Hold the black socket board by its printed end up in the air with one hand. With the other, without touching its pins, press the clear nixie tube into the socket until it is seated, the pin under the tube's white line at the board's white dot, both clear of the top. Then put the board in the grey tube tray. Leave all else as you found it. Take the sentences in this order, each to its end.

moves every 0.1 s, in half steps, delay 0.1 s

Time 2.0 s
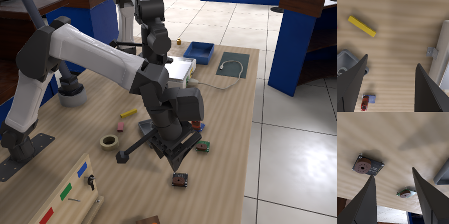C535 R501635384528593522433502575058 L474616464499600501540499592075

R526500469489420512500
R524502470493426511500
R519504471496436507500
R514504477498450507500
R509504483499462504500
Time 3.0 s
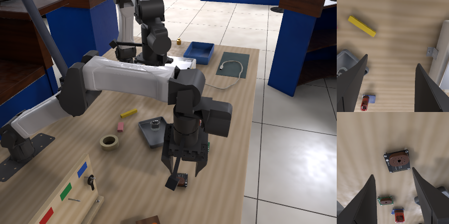C535 R510634375505597526401503511058 L474616464499600501540499592075

R484506503499500504500
R482510503499500504500
R481514508501498502500
R486516510499498498500
R492518515
R499520517498498494500
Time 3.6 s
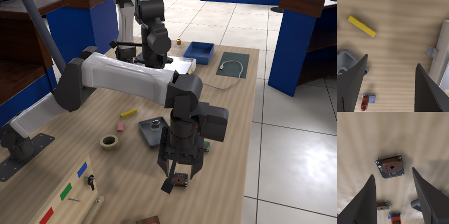C535 R507639377503597526401501510058 L474616464499600501540499592075

R504518513
R502514508
R501504504
R501498502
hold
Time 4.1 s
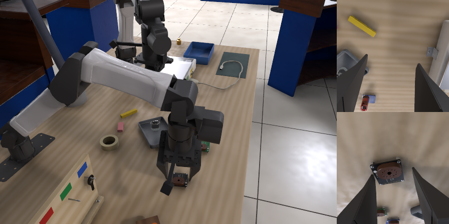C535 R507642379505597525400503509058 L474616464499600501540499592075

R501496502500500500476
hold
hold
hold
hold
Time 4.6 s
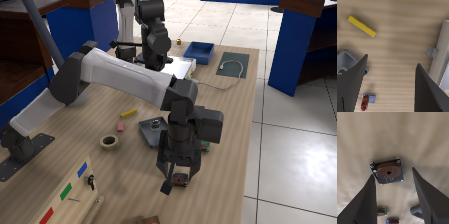C535 R507642379505597526400502509047 L474616464499600501540499592075

hold
hold
R502498501499500498493
R502498501499500498504
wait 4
R501470504500502500500 L504498484480490502460
R498442509500504500500 L507498469456478507460
R480420529502512501500 L510494451433470512460
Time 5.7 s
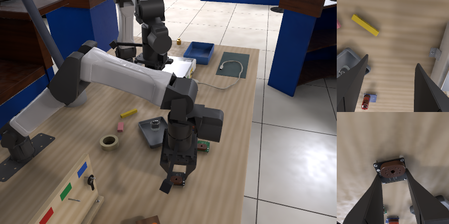C535 R506640380504597526401502510039 L475616462498600494537506593062

R454420554506522505500 L513490440419468516477
R433426577509530503500 L511488432415474522500
R421438591511534503500 L511488432415480523500
R412448595513536502500 L511488434422492526500
R411456594513534500500 L512486436428500524500
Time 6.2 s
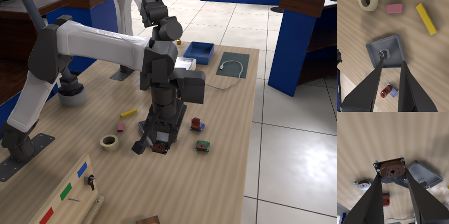C535 R494624395507595530405498530039 L478614447491575434511566574028

R414458589514532498500 L511482438434510522500
R420458587516528497500 L510482443439518520500
R441464581513522496500 L508488452448524516500
R466472575510514497500 L504496459457524511500
R491482561506508498500 L502500470469522507500
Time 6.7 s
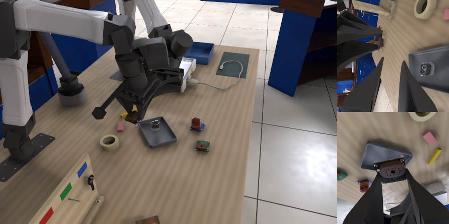C535 R477614415516591537414495550039 L481610433473531409505595531028

R507490544 L501500477478518504500
R507492525
R508494512501500498500 L503498495494504500500
hold
hold
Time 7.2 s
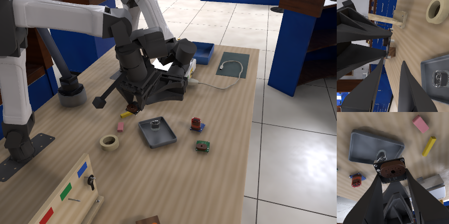C535 R477613422518590539415494552039 L480610429464518409505598518028

R515502514505500496500
R527506527510500493500 L502504499
R532506536510500493500
R527502536507500496500
R521498529
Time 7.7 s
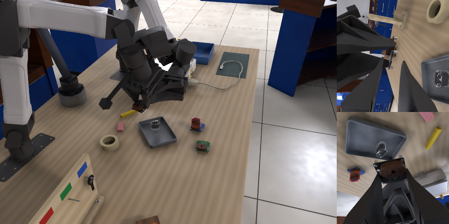C535 R482613427521588543415495552039 L480610429464518409505598517028

R515496523504500499500
R508496514
R505498509
hold
L502502499501500502472
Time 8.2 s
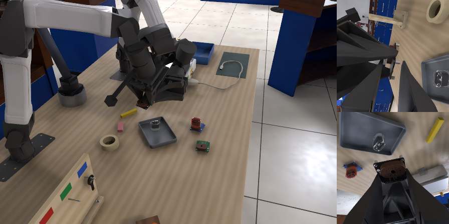C535 R484613430522587544415495552039 L481610429464518409505598517028

hold
hold
hold
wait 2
R501500504500500500515
hold
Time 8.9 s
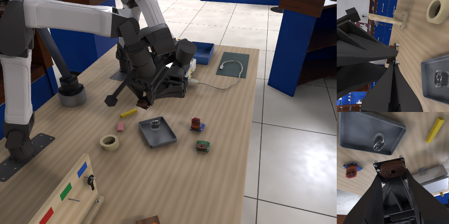C535 R484613430522587544415495552039 L481610429464518409505598518001

hold
hold
L508498514
L522492537
L519484570499502504500
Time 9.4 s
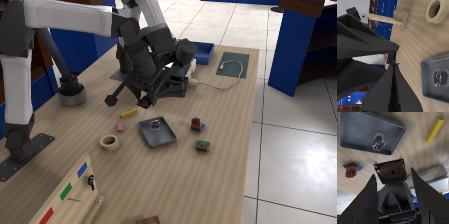C535 R484613430522587544415495552054 L482610430464518409505598518001

L501470600497502509500
R503506503499508504500 L479466611493504512500
R506516500493522511500 L466468602493504512500
R508528498487540519491 L466478581495504510500
R510538497482558524500 L470486561495502506500
